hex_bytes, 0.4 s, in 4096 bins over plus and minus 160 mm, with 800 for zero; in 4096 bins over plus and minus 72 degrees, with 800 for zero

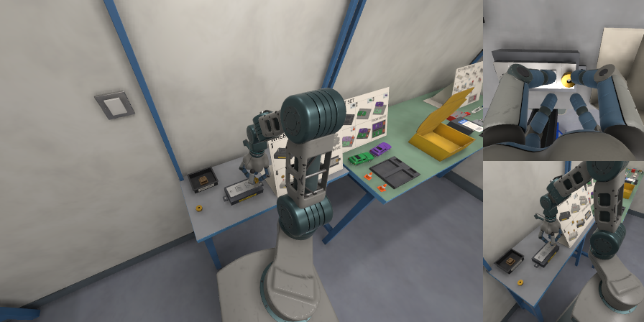R 60 668 510, -1 100 2, 95 1 -32, 39, tips 0 -29 157, 29 0 158, 0 29 158, -29 0 157. Base. Camera 761, 0 74 67, 100 0 0

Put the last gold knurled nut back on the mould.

5C55A77E48558623A8C0F800800800800800800800800800800800800800800800
